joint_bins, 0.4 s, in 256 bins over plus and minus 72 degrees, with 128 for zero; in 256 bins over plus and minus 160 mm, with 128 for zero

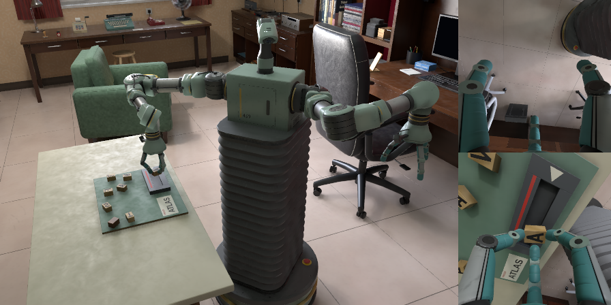R joints 85 77 -98 133 -130 97 75, 333 -351 75, 1 0 -100, -68 74 0, 30, tips 0 -26 146, 22 15 147, -13 8 143. L joints 100 24 72 114 -62 -122 -9, 164 588 251, 0 0 -100, 0 -100 0, 142, tips 0 82 147, 71 -41 147, -71 -41 147. Torso joints 349. Base. Camera 1472 645 927, -77 -44 -47, -48 88 -3

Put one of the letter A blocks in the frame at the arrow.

124 141 129 127 130 124 141 27 128 128 128 128 128 128 128 128 128 128 128 128 128 128 128 128 255 128 128 128 128 128 128 128 128 128 128 128 128 128
